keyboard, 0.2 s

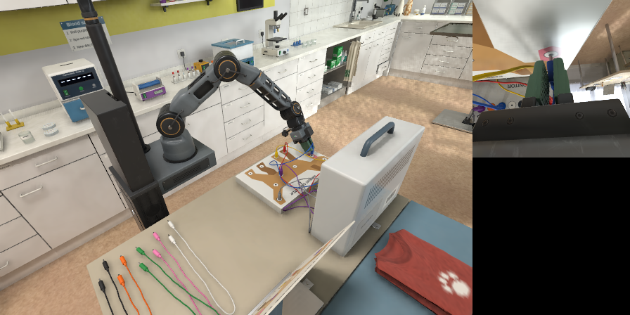R 277 627 907, 42 85 -33, 62 0 78, 10. Base. Camera 699, -5 58 81, 100 8 0

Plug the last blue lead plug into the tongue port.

> f5 x10
